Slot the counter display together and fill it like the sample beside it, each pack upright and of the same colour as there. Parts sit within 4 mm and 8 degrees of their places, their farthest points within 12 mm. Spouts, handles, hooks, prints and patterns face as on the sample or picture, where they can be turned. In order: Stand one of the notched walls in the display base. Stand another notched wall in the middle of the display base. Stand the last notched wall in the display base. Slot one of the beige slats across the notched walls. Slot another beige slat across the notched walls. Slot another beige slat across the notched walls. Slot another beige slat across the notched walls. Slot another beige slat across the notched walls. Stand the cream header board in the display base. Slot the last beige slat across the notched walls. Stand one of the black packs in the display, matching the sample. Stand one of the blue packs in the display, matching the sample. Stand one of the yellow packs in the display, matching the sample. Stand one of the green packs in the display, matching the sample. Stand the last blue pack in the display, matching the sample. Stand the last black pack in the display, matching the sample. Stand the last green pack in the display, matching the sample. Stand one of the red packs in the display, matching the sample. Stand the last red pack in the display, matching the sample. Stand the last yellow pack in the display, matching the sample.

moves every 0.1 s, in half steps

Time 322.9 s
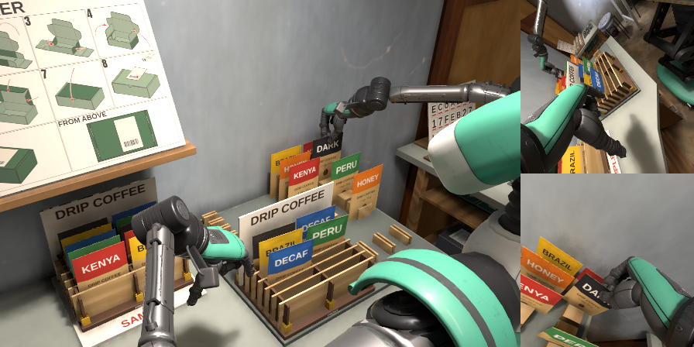C531 R547650547490599513442483580001t515539625i521555626m504555625r490540566l479539560e641593481 L485649404490598514419500442072t515512623i515394624m506456575r490460566l479461559e485611305

R500420500e501474491
R500414500
R500410500
R500404500
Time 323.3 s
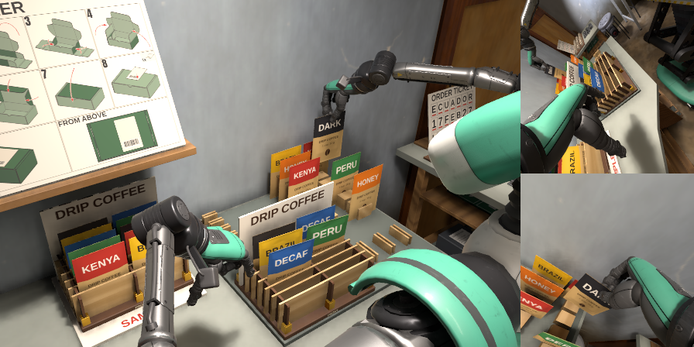C531 R547633547490599514442483580001t515539625i521555626m504555625r490540566l479539560e641587479 L485649404490598514419500442072t515512623i515394624m506456575r490460566l479461559e486611305

R501404498
R499402494
R498406489
R500414480
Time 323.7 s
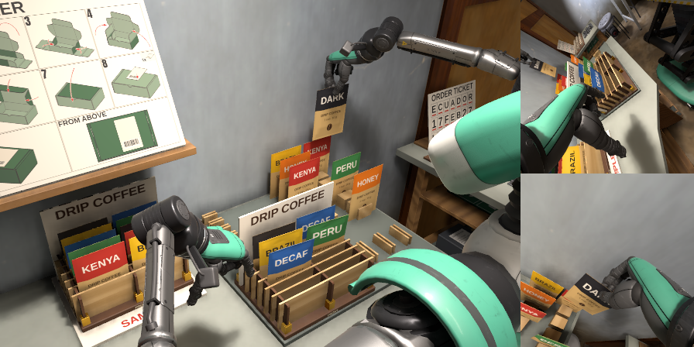C531 R547616546490599514442483580001t516539625i521555626m504555625r490540566l479539560e639582477 L485649404490598514419500442072t515512623i515394624m506456575r490460566l479461559e486610305

R498422469
R498432454
R497442439e514466481
R498456422e524466478
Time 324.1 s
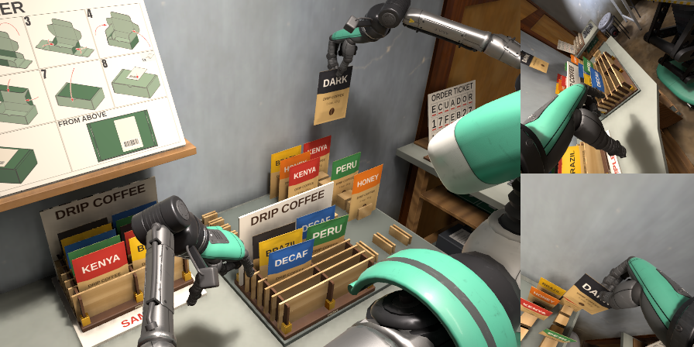C531 R546600537490599514442483580001t516539625i521555626m504555625r490540566l479539560e640576474 L485649404490598514419500442072t515512623i515394624m506456575r490460566l479461559e486610305

R495466408
R496480396
R493482391
R493488386
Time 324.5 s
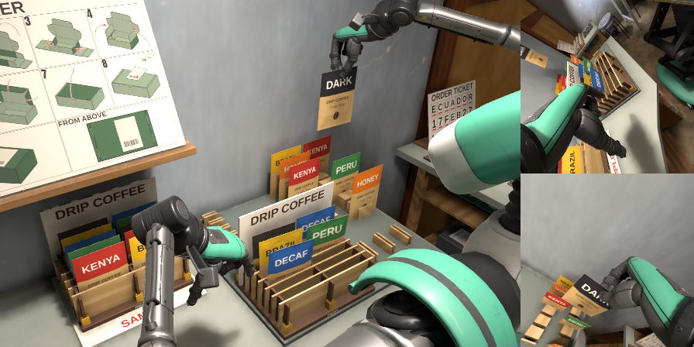C531 R545594517490598514442482580001t516539625i521555626m504555625r490540566l479539560e645571470 L485649404490598514419500442072t515512623i515394624m506456575r490460566l479461559e486610305

R495490385
R496492383
R495492385e501486488
R493492384e494492495
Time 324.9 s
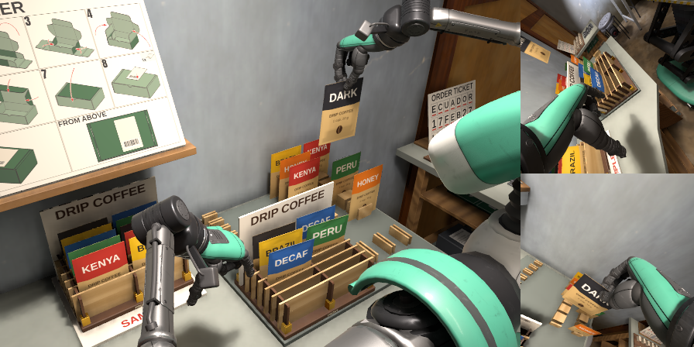C531 R545593496490598515442482580001t516539625i521555626m504555625r490540566l479539560e648567466 L485649404490598514419500442072t515512623i515394624m506456575r490460566l479461559e485610305

R495494385e485492497
R494500389e483488493
R495508395e475492497
R494518402e474494498
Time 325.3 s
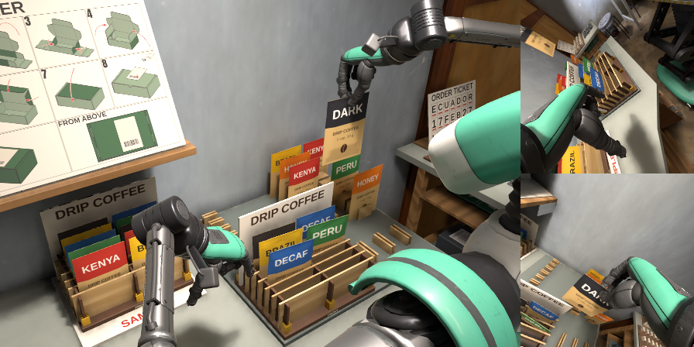C531 R544592471490598515442482580001t516539625i521555626m504555625r490540566l479539560e645565465 L485650404490598514419500442072t515512623i515394624m506456575r490460566l479461559e485610305

R495532415e476490495
R495552432497500498500
R497566446
R499584464
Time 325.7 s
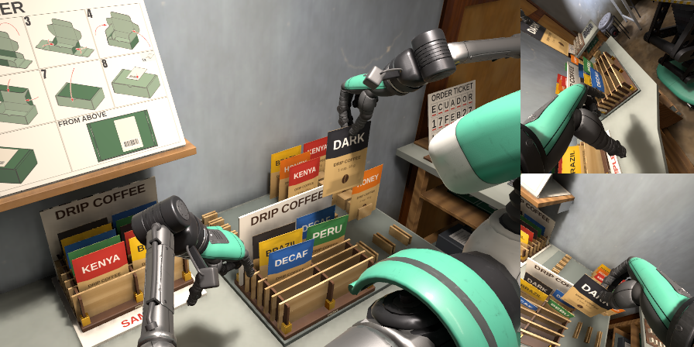C531 R543600457491599514442483580001t516539625i521555626m504555625r490540566l479539560e640564465 L485649404490598514419500442072t515512623i515394624m506456575r490460566l479461559e486610305

R499592477 L500500500
R499596487e486514512
R499592494e485512511
R500582497
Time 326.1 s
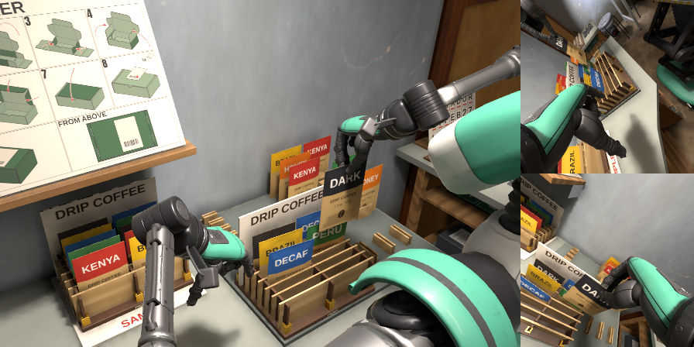C531 R543621452491599513442484580001t516539625i521555626m504555625r490540566l479539560e637567467 L485650404490598514419500442072t515512623i515394624m506456575r490460566l479461559e486610305

R500568500
R500552500
R500536500
R500522500
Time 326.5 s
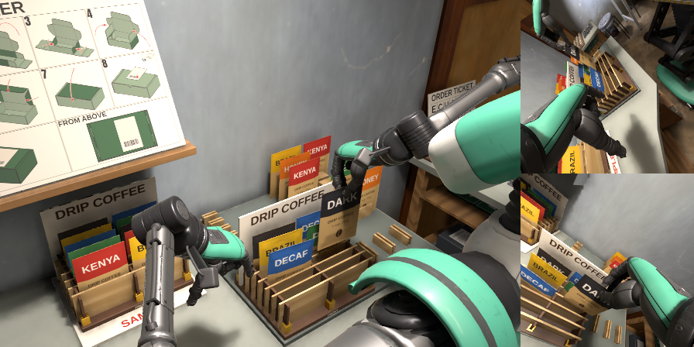C531 R543633452491599513442484580001t516539625i521555626m504555625r490540566l479539560e634569469 L485650404490598514419500442072t515512623i515394624m506456575r490460566l479461559e486610304

R500512500
R500504500
hold
hold
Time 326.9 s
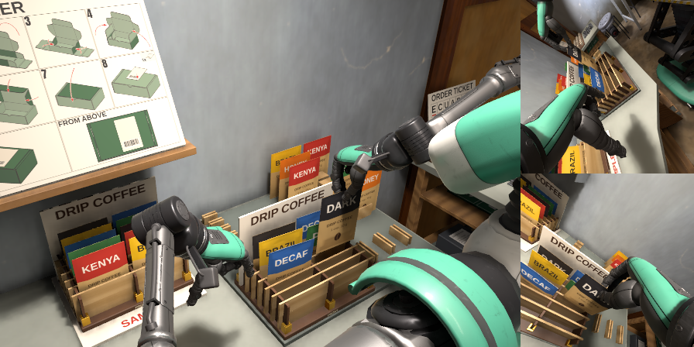C531 R543634452491599513442484580001t516539625i521555626m504555625r490540566l479539560e633570470 L485649404490598514419500442072t515512623i515394624m506456575r490460566l479461559e486610304

hold
hold
hold
hold
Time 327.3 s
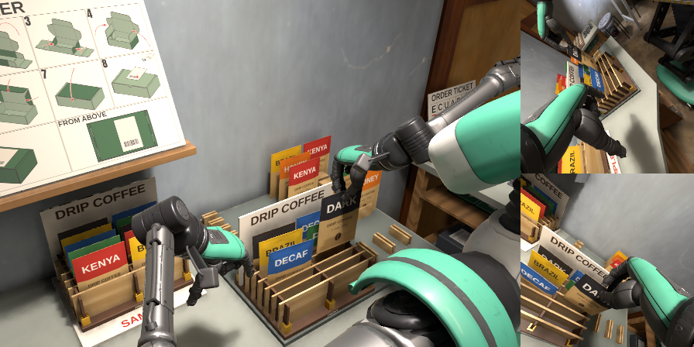C531 R543634452491599513442484580001t516539625i521555626m504555625r490540566l479539560e633570470 L485650404490598514419500442072t515512623i515394624m506456575r490460566l479461559e486610305

hold
hold
hold
hold
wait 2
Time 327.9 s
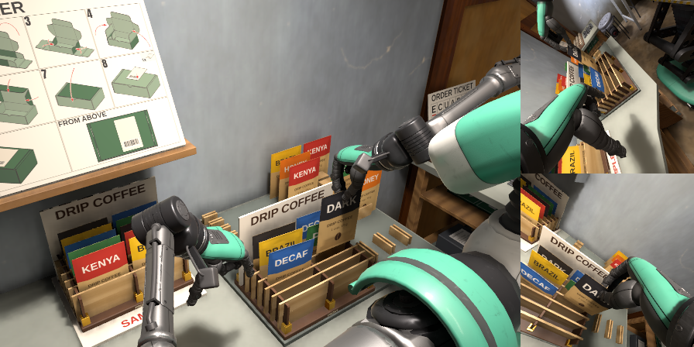C531 R543634452491599513442484580001t516539625i521555626m504555625r490540566l479539560e633570470 L485649404490598514419500442072t515512623i515394624m506456575r490460566l479461559e486610305

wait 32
R500500500
R498500499
R497502498500498500500
R497504498
R495506496
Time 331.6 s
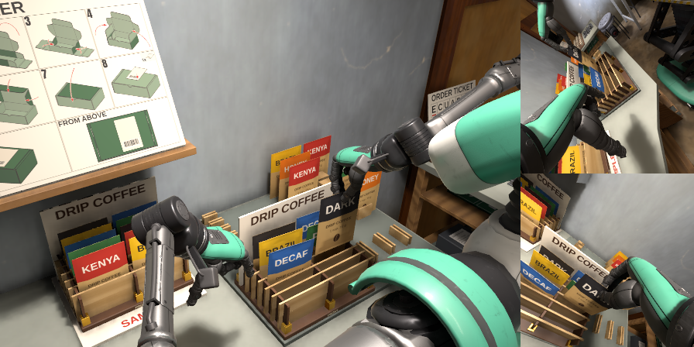C531 R542635452491599513441484580001t516539625i521555626m504555625r490540566l479539560e633570470 L485650404490598514419500442072t515512623i515394624m506456575r490460566l479461559e486610305

R495506494
R494506495500498500500
R494506495
R495508496
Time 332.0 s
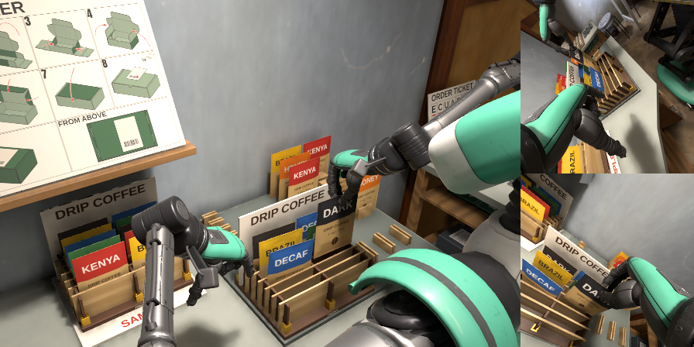C531 R541636451491599512441484579001t516539625i521555626m504555625r490540566l479539560e631570470 L485649404490598514419500442072t515512623i515394624m506456575r490460566l479461559e486610305

R497508498
R497508498
R500508497
R500506497
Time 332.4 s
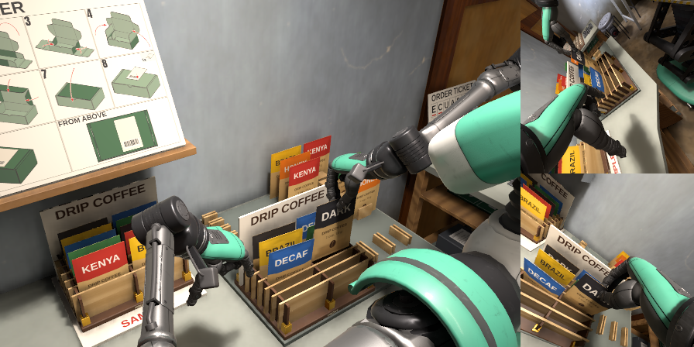C531 R540638450491599512441484579001t516539625i521555626m504555625r490540566l479539560e629571470 L485650404490598514419500442072t515512623i515394624m506456575r490460566l479461559e486610304

R500506500
hold
R500502500
hold
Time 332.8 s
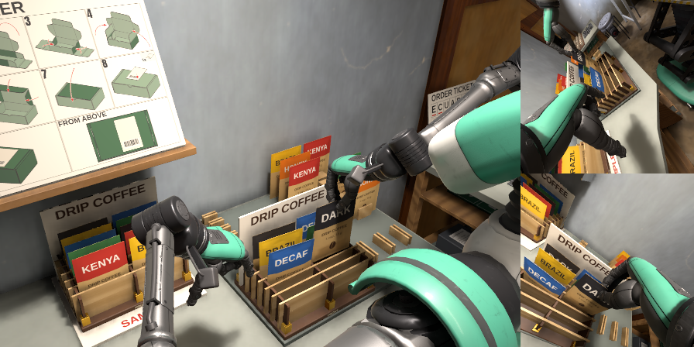C531 R540639450491599512441484579001t516539625i521555626m504555625r490540566l479539560e629571470 L485650404490598514419500442072t515512623i515394624m506456575r490460566l479461559e486610304

hold
hold
hold
hold
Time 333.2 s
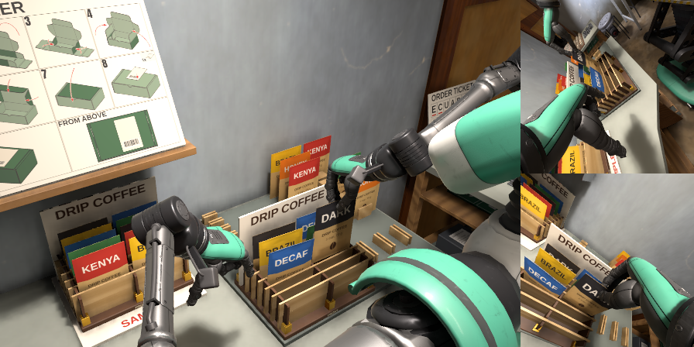C531 R540639450491599512441484579001t516539625i521555626m504555625r490540566l479539560e629571470 L485649404490598514419500442072t515512623i515394624m506456575r490460566l479461559e486610304

hold
hold
hold
hold
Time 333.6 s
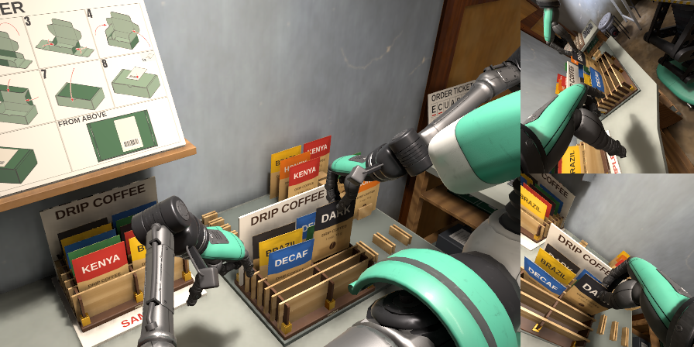C531 R540639450491599512441484579001t516539625i521555626m504555625r490540566l479539560e629571470 L485649404490598514419500442072t515512623i515394624m506456575r490460566l479461559e486610304

hold
hold
hold
hold
hold
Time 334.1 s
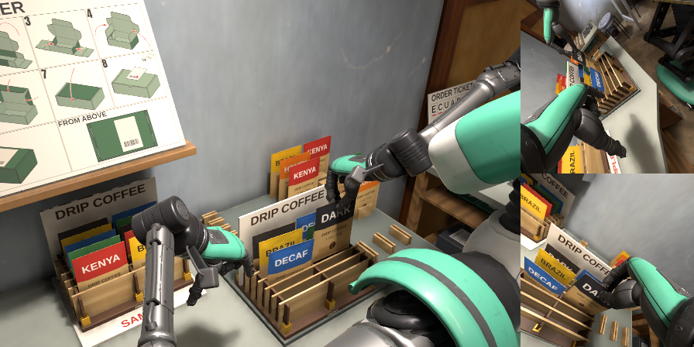C531 R540639450491599512441484579001t516539625i521555626m504555625r490540566l479539560e629571470 L485649404490598514419500442072t515512623i515394624m506456575r490460566l479461559e486610305

hold
hold
hold
hold
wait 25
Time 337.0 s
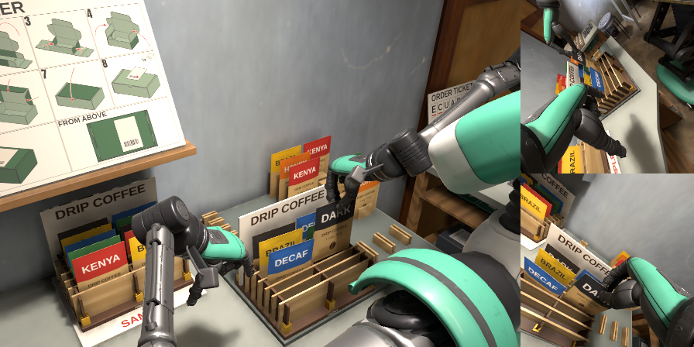C531 R540639450491599512441484579001t516539625i521555626m504555625r490540566l479539560e629571470 L485650404490598514419500442072t515512623i515394624m506456575r490460566l479461559e486610304

R501516498500502500500
R501534498500506500500
R501548498500510500500
R500550500502514501500
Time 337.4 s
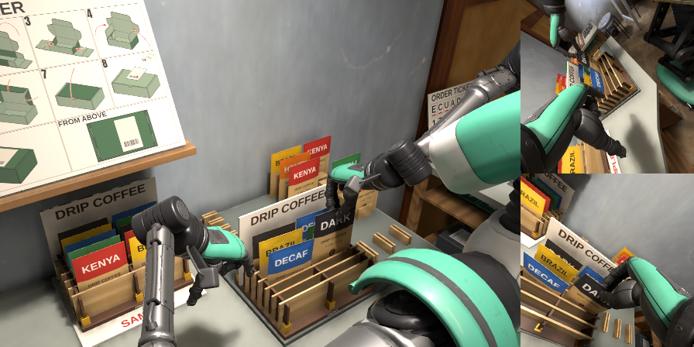C531 R541643450491599513443485581001t516539625i521555626m504555625r490540566l479539560e625572471 L485649404490598514419500442072t515512623i515394624m506456575r490460566l479461559e486610304

R498542499e468506497
R498532499e480504498
R500522500
R501518498
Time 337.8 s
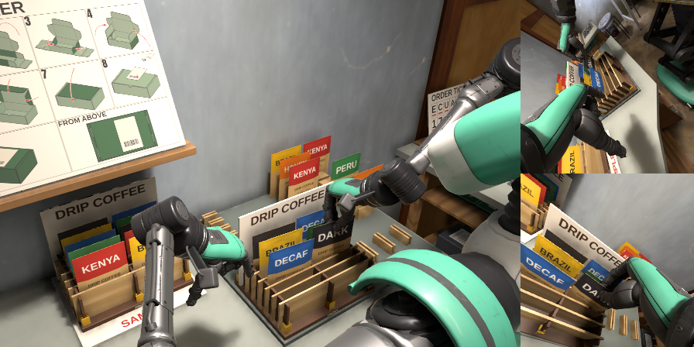C531 R540652450491599514447484583001t516539625i521555626m504555625r490540566l479539560e620574470 L485650404490598514419500442072t515512623i515394624m506456575r490460566l479461559e486611305

R501516498
R500514500
hold
hold
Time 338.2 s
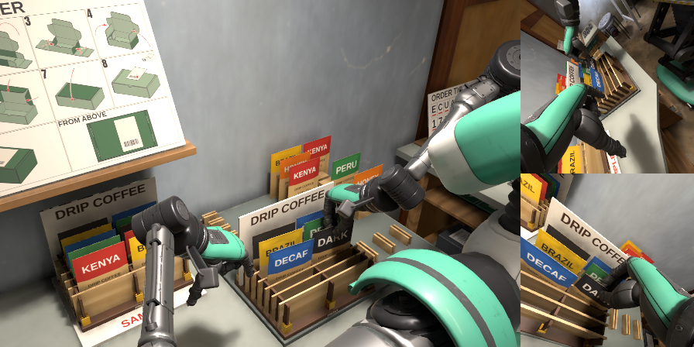C531 R540655450491599514447484583001t516539625i521555626m504555625r490540566l479539560e619575471 L485650404490598514419500442072t515512623i515394624m506456575r490460566l479461559e486611305

hold
hold
Rt500498499i500502500m500502500
hold
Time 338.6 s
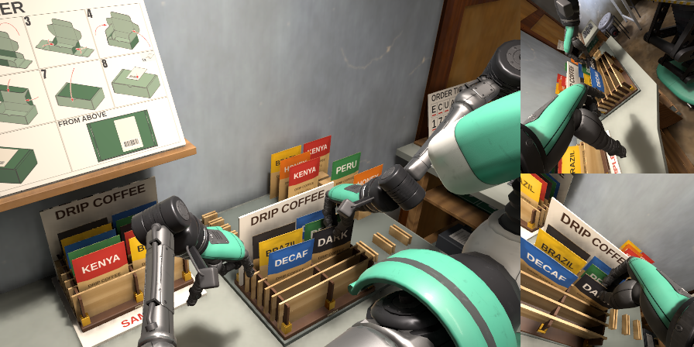C531 R540655450491599514447484583001t516539625i521555626m504555625r490540566l479539560e619575471 L485649404490598514419500442072t515512623i515394624m506456575r490460566l479461559e486611305

Ri500502500m500502500
Rt500496500
hold
hold
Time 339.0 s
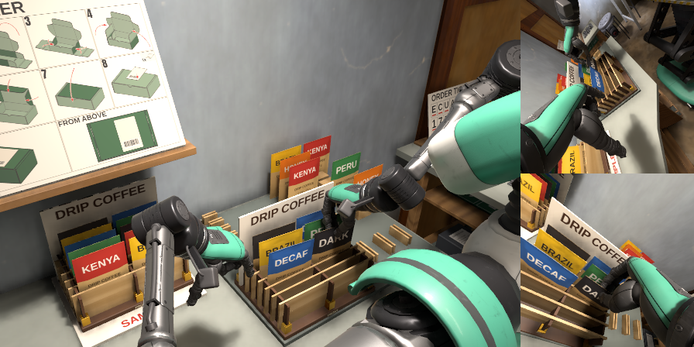C531 R540655450491599514447484583007t515535624i521557626m504557625r490540566l479539560e619575471 L485650404490598514419500442072t515512623i515394624m506456575r490460566l479461559e486611305

hold
hold
hold
R500492500
R500482500
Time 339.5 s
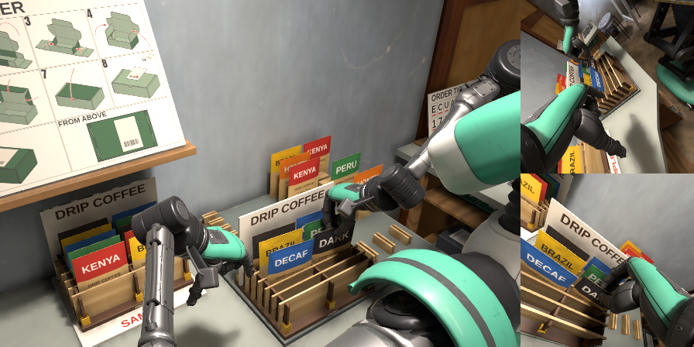C531 R540654450491599514447484583008t515534624i521557626m504557625r490540566l479539560e619575471 L485650404490598514419500442072t515512623i515394624m506456575r490460566l479461559e486611305

R502468501
R503456502
R503446510
R505440524
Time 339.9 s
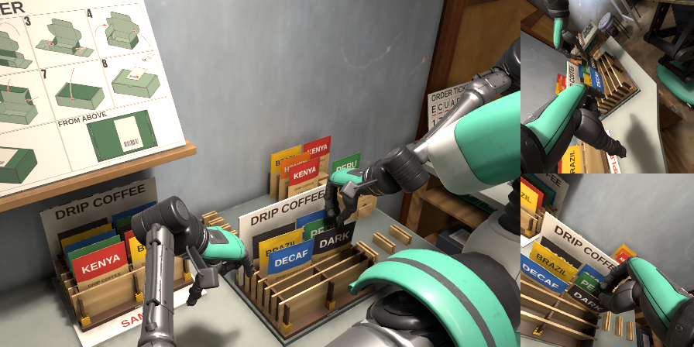C531 R541646451491599514447484583008t515534624i521557626m504557625r490540566l479539560e624572470 L485650404490598514419500442072t515512623i515394624m506456575r490460566l479461559e486611305

R512444545
R516454566498498499500
R522474585e574516514
R524488599500498500500
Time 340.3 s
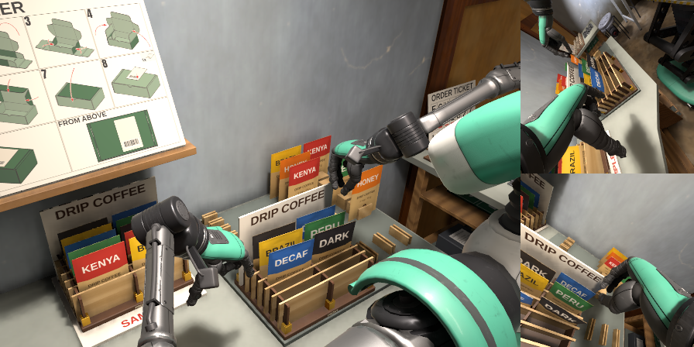C531 R543637463492599513446485583008t515534624i521557626m504557625r490540566l479539560e637573472 L485649403490598514419500442072t515512623i515394624m506456575r490460566l479461559e486610304

R525496605502498501500
R525500605
R525500605500498500500
R525500605500496500500
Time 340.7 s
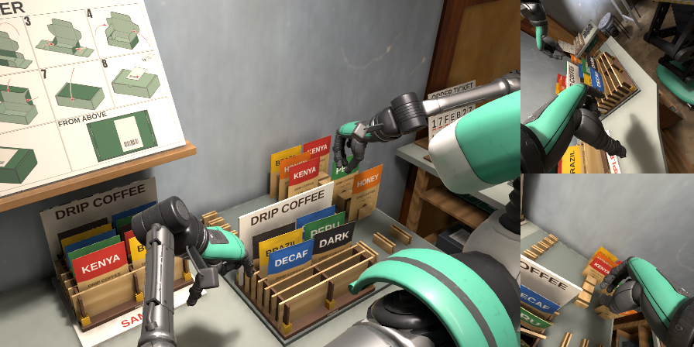C531 R549637487491599513445485582008t515534624i521557626m504557625r490540566l479539560e650581475 L485650404490598514419500442072t515512623i515394624m506456575r490460566l479461559e486610304

R525500605e543528502
R525498605502498501500e534522500
R525498605502498501500e529522501
R526500603e520522502
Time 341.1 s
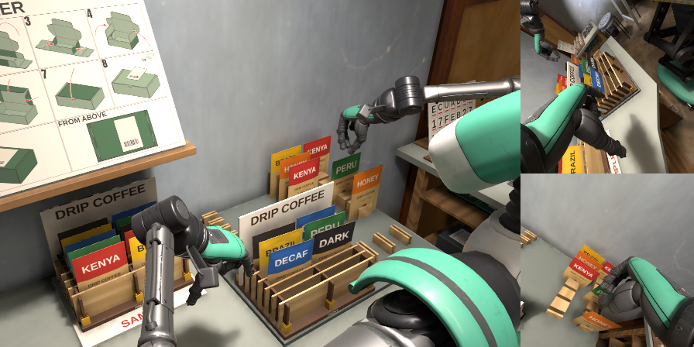C531 R554637509490599513443484581008t515534624i521557626m504557625r490540566l479539560e658586475 L485649404490598514419500442072t515512623i515394624m506456575r490460566l479461559e486610304

R526508603502498501500e512522504
R524516599502498501500
R519542583
R514566559
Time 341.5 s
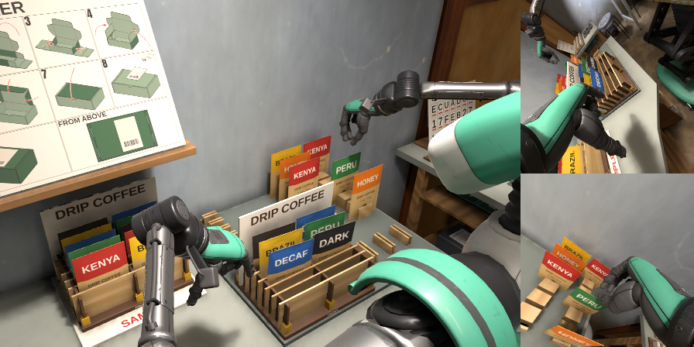C531 R558643528490599513442484580008t515534624i521557626m504557625r490540566l479539560e659591476 L485649404490598514419500442072t515512623i515394624m506456575r490460566l479461559e486610305

R509568531
R503554512
R500530500
hold
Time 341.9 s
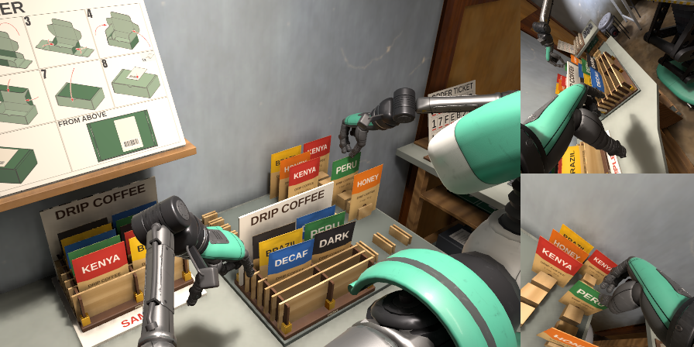C531 R559652530490599513442484580008t515534624i521557626m504557625r490540566l479539560e658595478 L485649404490598514419500442072t515512623i515394624m506456575r490460566l479461559e486610305

R500500497
R500500500500498500500
hold
hold
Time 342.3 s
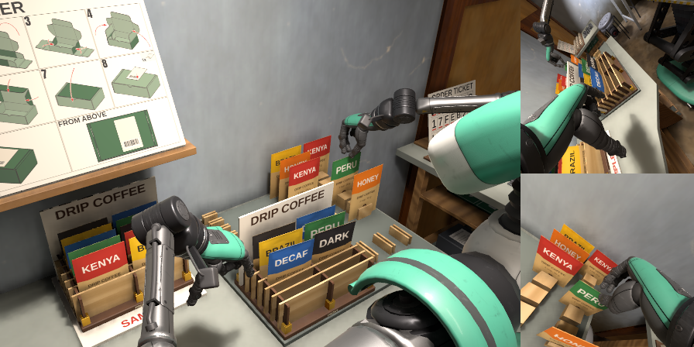C531 R558652530490599513442483579008t515534624i521557626m504557625r490540566l479539560e658595478 L485649404490598514419500442072t515512623i515394624m506456575r490460566l479461559e486610305

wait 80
R500500500
R500510500t500499500i502503500m502503500
R500522500
R501530498m502503500
R501528498
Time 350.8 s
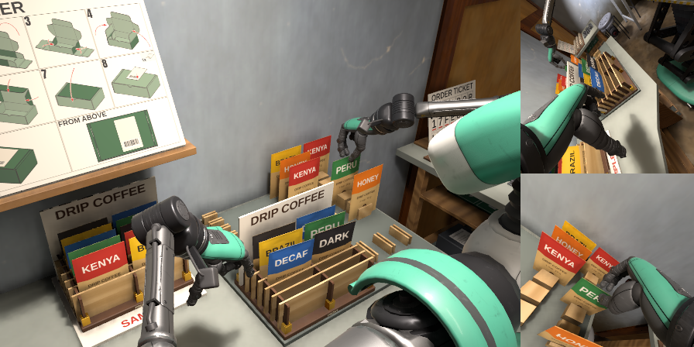C531 R558656530490599513441483579011t515533624i523560626m506560625r490540566l479539560e658596478 L485650404490598514419500442072t515512623i515394624m506456575r490460566l479461559e486610305

R500518500
hold
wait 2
Rt500501500m499500500
Rt499502501i499498500m499497500
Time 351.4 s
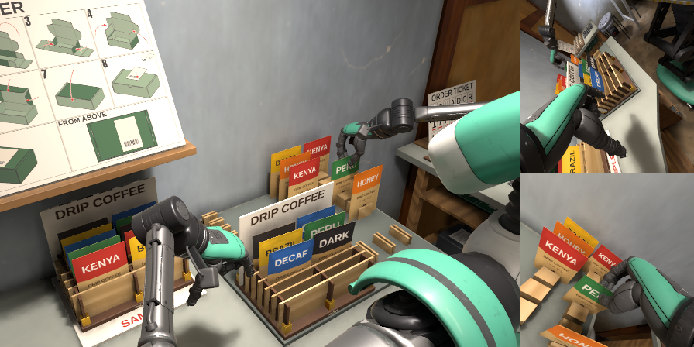C531 R558658530490599513442483579012t515533624i523560626m506560625r490540566l479539560e658597479 L485649404490598514419500442072t515512623i515394624m506456575r490460566l479461559e486610305

hold
Rt500504500i499498500m499497500
Rt501505500i499498500m499497500
Ri499498500m499497500
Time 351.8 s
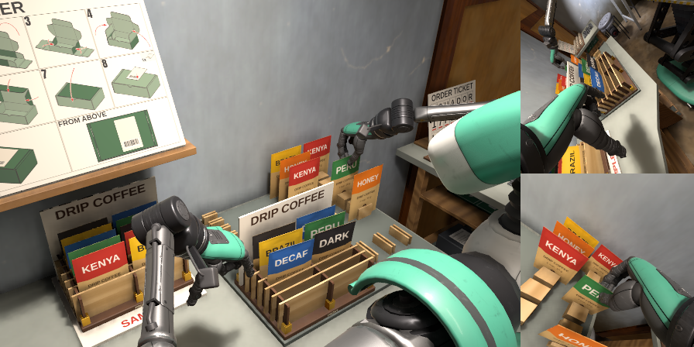C531 R558658530490599513442483579005t515537625i522558626m505557626r490540566l479539560e658597479 L485649404490598514419500442072t515512623i515394624m506456575r490460566l479461559e486610305

Rt500502500i499498500
Ri499497500
hold
hold
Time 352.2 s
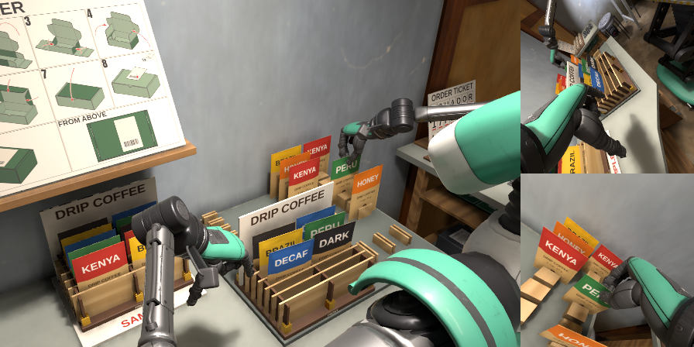C531 R558658530490599513442483579001t515539625i521555626m504555626r490540566l479539560e658597479 L485650404490598514419500442072t515512623i515394624m506456575r490460566l479461559e486610305

Ri500500499
R500496500i500501500
R500492500i500501500e502490497
R500482500i500499500
